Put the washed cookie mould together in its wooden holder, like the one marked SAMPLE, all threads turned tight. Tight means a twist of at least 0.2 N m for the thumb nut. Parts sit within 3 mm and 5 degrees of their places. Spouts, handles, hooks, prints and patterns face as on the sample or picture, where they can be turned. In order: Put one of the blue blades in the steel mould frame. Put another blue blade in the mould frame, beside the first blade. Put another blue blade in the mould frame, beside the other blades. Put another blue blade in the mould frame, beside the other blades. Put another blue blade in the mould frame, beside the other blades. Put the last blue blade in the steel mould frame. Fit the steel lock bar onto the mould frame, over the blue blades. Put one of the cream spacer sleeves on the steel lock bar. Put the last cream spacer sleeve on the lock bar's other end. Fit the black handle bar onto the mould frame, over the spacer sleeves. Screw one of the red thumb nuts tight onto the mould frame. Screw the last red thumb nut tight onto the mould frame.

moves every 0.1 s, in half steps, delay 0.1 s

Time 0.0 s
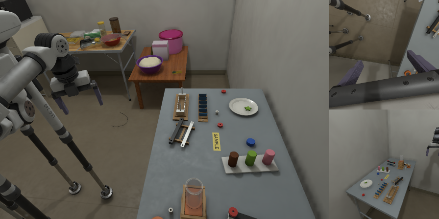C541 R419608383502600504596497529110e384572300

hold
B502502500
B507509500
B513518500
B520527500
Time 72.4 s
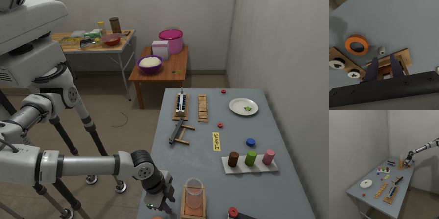C541 R490676322530595489534500594029e392583314

R499536498
R500528500
R500520500
hold
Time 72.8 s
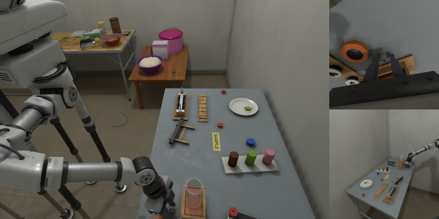C541 R490682321530595489534500594029e393587313

hold
R499500498
R499500498498500501471
hold
R501500502500500500500
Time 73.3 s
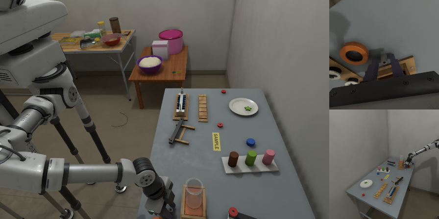C541 R490682321530595489534500594029e394587313

hold
hold
hold
hold
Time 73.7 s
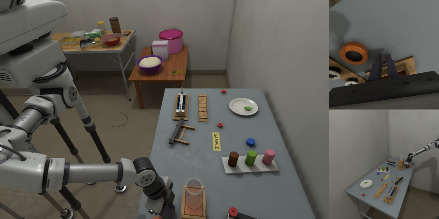C541 R490683321530595489534500594013e393587313

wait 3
R500490500
R499480503
R501468515500498500500
R505462536500494500500
R509464567501488502500
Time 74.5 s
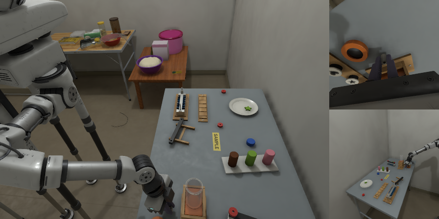C541 R490678323530595489533500594013e393583314

R512474595499484503500
R515480611501482502500
R517482614501480502500
R517480614501480502500
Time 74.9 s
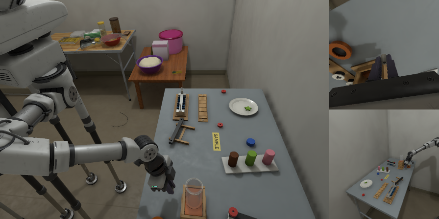C541 R493673342530595493523500597013e401579316

R516480617501480502500
R515480615501482502500
R515482615500482500500
R517482614500480500500
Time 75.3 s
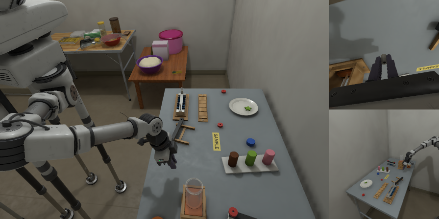C541 R496668369529596497508501600013e414577319

R515480615500480500500
R515480615502480499500
R514480614502482499500
R517480614502482499500e579526532
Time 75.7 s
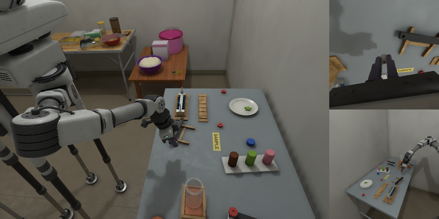C541 R499664392530595501494500600013e429576326

R517482614500480500500e581542533
R517482614500480500500e581534542
R517482614500480500500e580510556
R515480615502482499500
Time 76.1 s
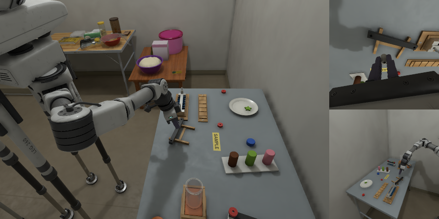C541 R503661415529596505481500598013e446581335

R515480615501482497500
R515480611501482497500
R515484606501482497500
R514492594502484499500
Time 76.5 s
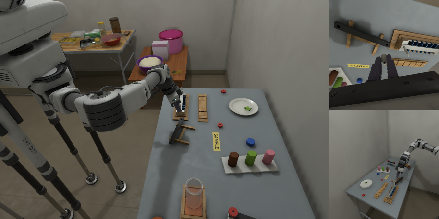C541 R505657438530595509469500595013e459581349

R510500573502486499500
R505512542
R502518517
R500514504
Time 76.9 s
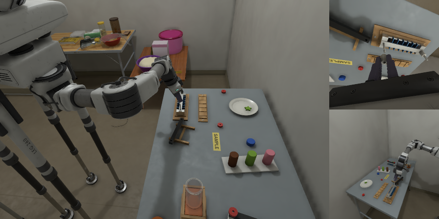C541 R507658448529595512463500593013e465583357

hold
R500500500
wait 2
R502502499
R501504497
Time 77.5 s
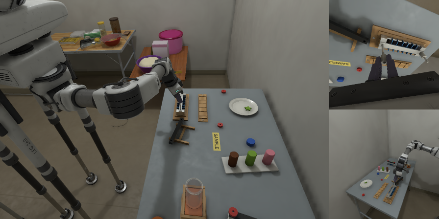C541 R507659448529595512463500593013e465583357

R501508497
R499510498
R500510500
R500510500
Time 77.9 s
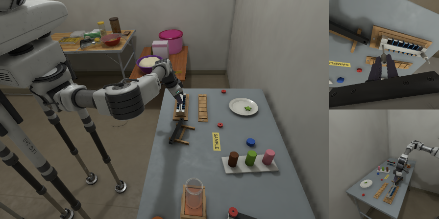C541 R507661448529595512463500593013e465584357

R500510500
R500510500
R500510500
R500510500
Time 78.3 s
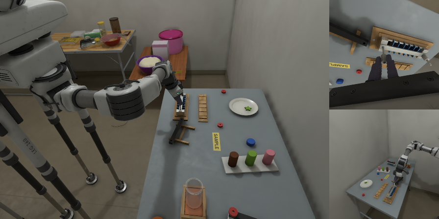C541 R507663448529595512463500593013e466585357

R500508500
R500500500
hold
hold
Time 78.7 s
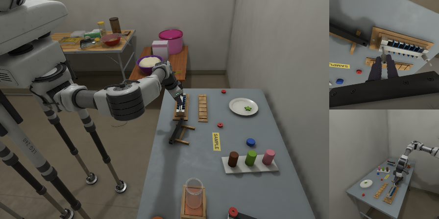C541 R507663448529595512463500593013e466585357

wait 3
R500498500
hold
R500496500
hold
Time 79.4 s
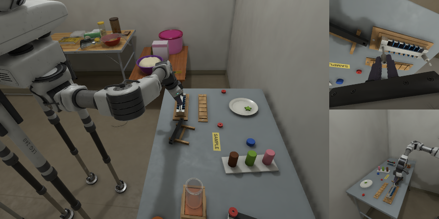C541 R507662448529595512463500593013e466585357

hold
hold
R500502500
R500506500
R500508500
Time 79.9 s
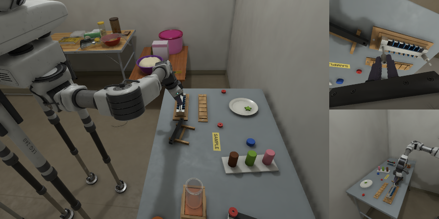C541 R507663448529595512463500593013e466585357

R500510500
R500510500
R500500500
hold
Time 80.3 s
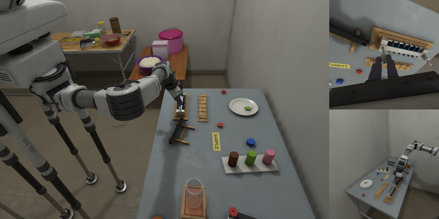C541 R507663448529595512463500593013e466585357

hold
hold
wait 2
R500498500
R500496500
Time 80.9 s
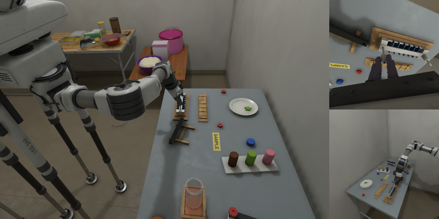C541 R507663448529595512463500593013e466585357

hold
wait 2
R500502500
R500504500
R500508500
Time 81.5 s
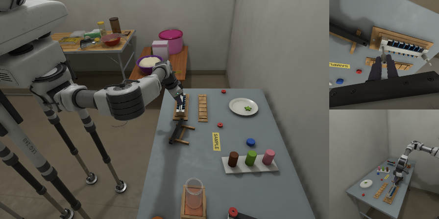C541 R507663448529595512463500593013e466585357

R500508500
R500508500
R500500500
hold
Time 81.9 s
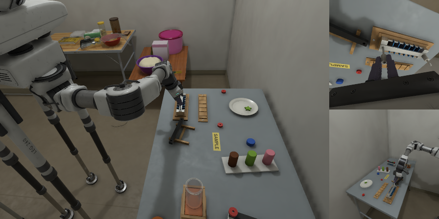C541 R507663448530595512463500593013e466585357

hold
hold
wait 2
R500498500
R498496501
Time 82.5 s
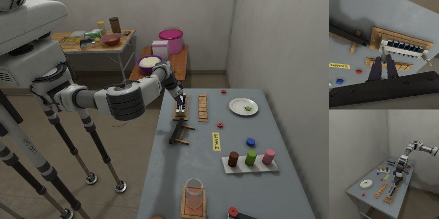C541 R507663448529595512463500593013e466585357

R498496501
hold
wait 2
R500504500
R503506501
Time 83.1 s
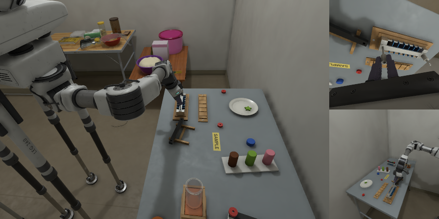C541 R507662448529595512463500593013e466585357

R503508501
R502508499
R500506500
hold
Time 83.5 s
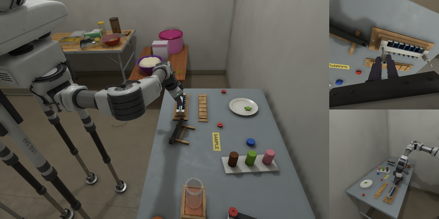C541 R507664448529595512463500593013e466586357

hold
hold
R500506500
R500514500
R500526500
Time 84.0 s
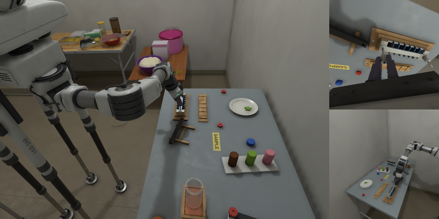C541 R507666448529595512463500593013e466586357

R500532500
R500530500
R500524500
R500514500
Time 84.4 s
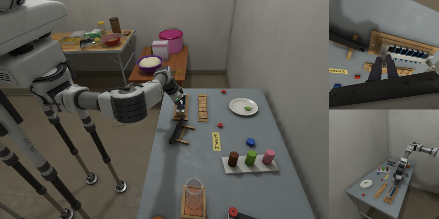C541 R507671448529595512463500593013e467589358

R500508500499500498511
hold
hold
hold
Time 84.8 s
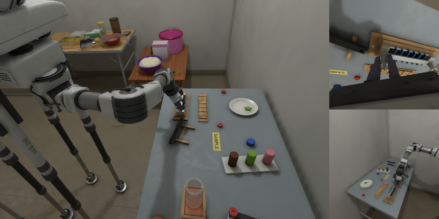C541 R507672448530595512463500593024e468590358

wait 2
R500490500
R500478500501500502516
R499458498
R500444496501506502500
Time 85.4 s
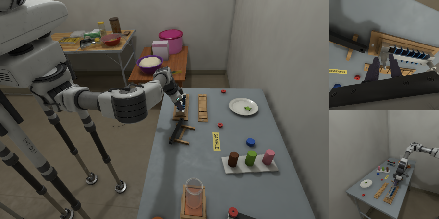C541 R507669448529595512463500593024e467588358

R498454492504518504500
R497474486510528506500
R497492481513534507500
R497500481513538507500
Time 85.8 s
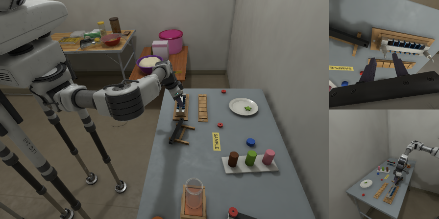C541 R507661446528595512476495597040e464585354

R496504482513538509500
R496504482513538509500
R496504479513538509500
R496502482512538510500
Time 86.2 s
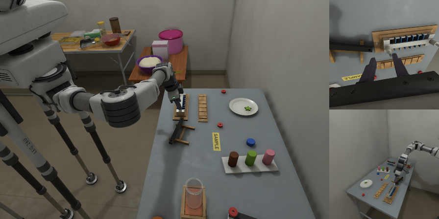C541 R506662442525596514506484598040e462587350

R496504482512538510500
R496504482511538508500
R496504482511538508500
R497502481512538510500
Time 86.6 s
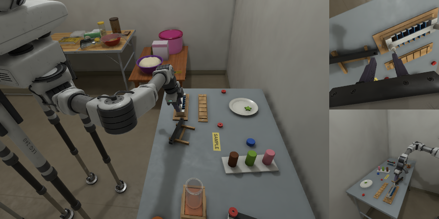C541 R505663438523596515533477591040e460589347

R497502481510538511500
R496504479510538511500
R496504482510538511500
R496504482512538510500
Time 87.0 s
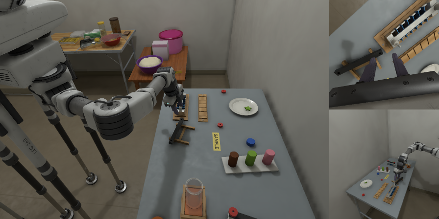C541 R504663434520596517558474577040e457590343

R496504482509538509500
R496504482509536509500
R496502482510536511500
R496502479510538511500
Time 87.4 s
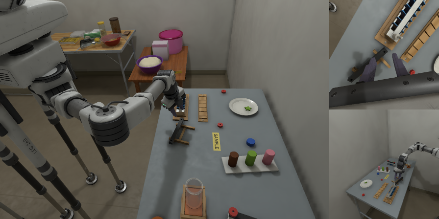C541 R503664431518597519577474558040e454592340

R497502481508538512500
R496504482508538512500
R496504482508538512500
R495504480508538512500
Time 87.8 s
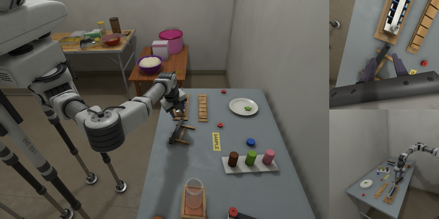C541 R503665427516597520592478533040e452593337

R497502481508538512500
R497502481508538512500
R497504481507538510500
R496504482508538512500
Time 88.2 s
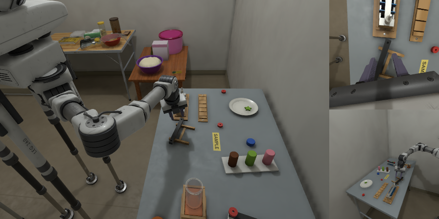C541 R502665423514597521598484510040e448594334

R496504482506538513500
R497502481506538513500
R497502481506538513500
R496504482506536513500
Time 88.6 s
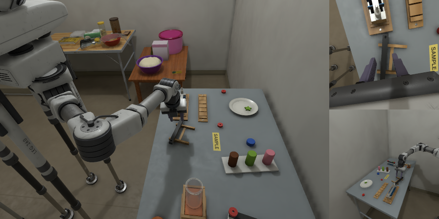C541 R501666420511597523598493483040e446595331

R496512484504530509500e487512488
R496518488504524507500e491516491
R497522495503514505500
R499522498501506502500
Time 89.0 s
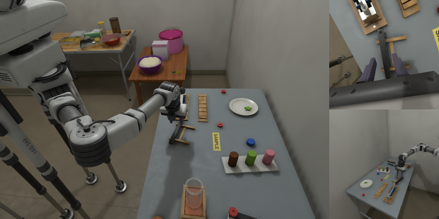C541 R501669417509597524593500463040e444597330

R500516500
hold
hold
hold
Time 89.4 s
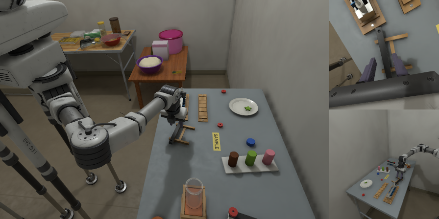C541 R501671417510597524593500462040e444598330

R499508498500500500492
R499520498
R498534496500502500500
R498542496
R499538498
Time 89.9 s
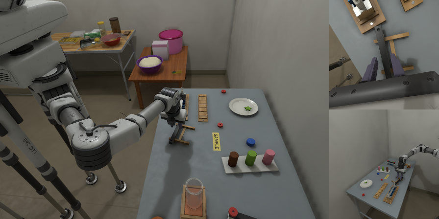C541 R500677416510597524592500461032e444601329

R498528501
R500514500
R500506500
hold
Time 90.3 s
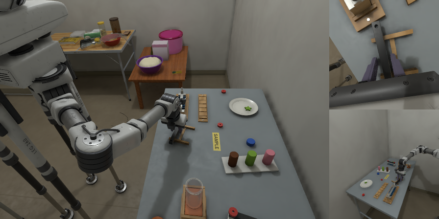C541 R500681416510597524592500461032e445603330

R500500500500500500468
hold
hold
hold
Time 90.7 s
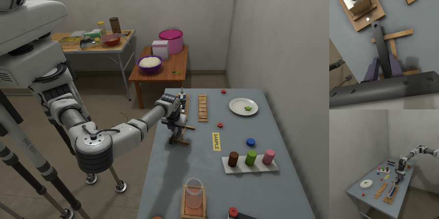C541 R500681416510597524592500461017e445603330

hold
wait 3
R500490500
R500480500
R500462500
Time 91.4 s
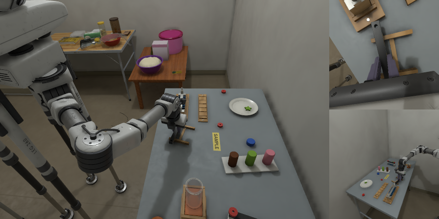C541 R500679416510597524592500461017e444602330

R501446502
R504426512500498500500
R505418527500496500500
R510432555498492501500
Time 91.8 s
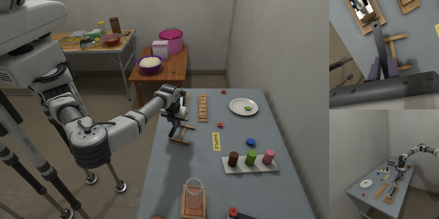C541 R501665418510597524593500463017e445595330

R515456584498488501500
R520476602500484500500
R520486606500484500500
R520492606500484500500
